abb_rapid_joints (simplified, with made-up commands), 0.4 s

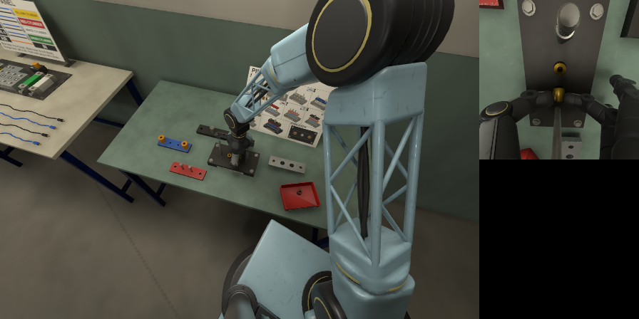R joints -43 37 15 114 -18 31 56, 398 494 46, 0 1 -100, 97 26 0, 14, tips 0 -21 157, 30 95 176, 0 17 159, -30 95 176. Torso joints 487. Camera -2 240 822, 43 27 -86, 53 -85 0
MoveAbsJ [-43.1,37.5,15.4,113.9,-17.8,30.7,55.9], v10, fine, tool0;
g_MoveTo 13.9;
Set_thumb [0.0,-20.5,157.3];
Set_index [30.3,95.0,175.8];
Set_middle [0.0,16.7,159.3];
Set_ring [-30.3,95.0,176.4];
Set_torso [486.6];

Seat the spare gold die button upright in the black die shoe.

MoveAbsJ [-42.4,35.7,16.2,113.9,-16.9,32.5,55.1], v60, fine, tool0;
g_MoveTo 0.4;
Set_thumb [0.0,-16.7,155.5];
Set_index [30.3,94.3,176.1];
Set_middle [0.0,9.7,156.2];
Set_ring [-30.3,94.5,176.7];
